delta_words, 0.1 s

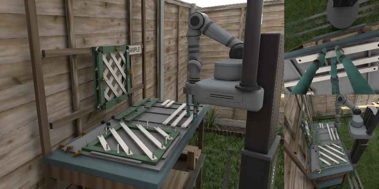R 292 441 1346, 0 100 0, 7 0 -100, 35. Base. Camera 476, 0 22 98, 100 1 0

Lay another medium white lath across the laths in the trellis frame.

R up 6 close 35 B500500500
